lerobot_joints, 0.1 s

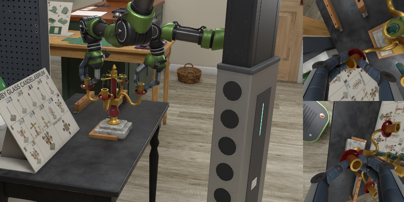R joints -25 -16 113 -4 -108 -16, 364 -83 963, 36 29 -89, 68 58 46, 20, tips 0 -19 145, 12 19 146, -12 17 146. L joints -24 22 68 5 -106 14, 582 2 963, 40 -9 -91, -90 15 -41, 20, tips 0 19 144, 12 -19 146, -12 -18 146. Torso joints 822. Base. Camera -648 1371 1491, 52 -79 -32, -83 -56 3
{"right_j1.pos": -24.7, "right_j2.pos": -16.1, "right_j3.pos": 112.5, "right_j4.pos": -4.2, "right_j5.pos": -108.4, "right_j6.pos": -16.2, "right_grip.pos": 16, "right_thumb_x.pos": 0.0, "right_thumb_y.pos": -19.3, "right_thumb_z.pos": 144.5, "right_index_x.pos": 11.5, "right_index_y.pos": 18.7, "right_index_z.pos": 146.2, "right_middle_x.pos": -11.5, "right_middle_y.pos": 17.0, "right_middle_z.pos": 146.2, "left_j1.pos": -23.7, "left_j2.pos": 22.2, "left_j3.pos": 68.4, "left_j4.pos": 5.0, "left_j5.pos": -105.6, "left_j6.pos": 14.5, "left_grip.pos": 16, "left_thumb_x.pos": 0.0, "left_thumb_y.pos": 18.6, "left_thumb_z.pos": 144.2, "left_index_x.pos": 11.5, "left_index_y.pos": -19.0, "left_index_z.pos": 146.2, "left_middle_x.pos": -11.5, "left_middle_y.pos": -18.0, "left_middle_z.pos": 146.2, "t1.pos": 822.1, "forward.pos": 0.0, "left.pos": 0.0, "turn_left.pos": 0.0}

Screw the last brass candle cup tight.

{"right_j1.pos": -29.1, "right_j2.pos": -15.6, "right_j3.pos": 112.0, "right_j4.pos": 6.2, "right_j5.pos": -107.7, "right_j6.pos": 26.8, "right_grip.pos": 4, "right_thumb_x.pos": 0.0, "right_thumb_y.pos": -10.5, "right_thumb_z.pos": 141.6, "right_index_x.pos": 11.5, "right_index_y.pos": 9.9, "right_index_z.pos": 143.3, "right_middle_x.pos": -11.5, "right_middle_y.pos": 10.7, "right_middle_z.pos": 144.2, "left_j1.pos": -21.5, "left_j2.pos": 23.0, "left_j3.pos": 67.0, "left_j4.pos": -5.3, "left_j5.pos": -104.8, "left_j6.pos": -25.8, "left_grip.pos": 4, "left_thumb_x.pos": 0.0, "left_thumb_y.pos": 10.6, "left_thumb_z.pos": 141.1, "left_index_x.pos": 11.5, "left_index_y.pos": -10.4, "left_index_z.pos": 143.2, "left_middle_x.pos": -11.5, "left_middle_y.pos": -10.4, "left_middle_z.pos": 143.5, "t1.pos": 822.1, "forward.pos": -0.1, "left.pos": 0.1, "turn_left.pos": 0.0}
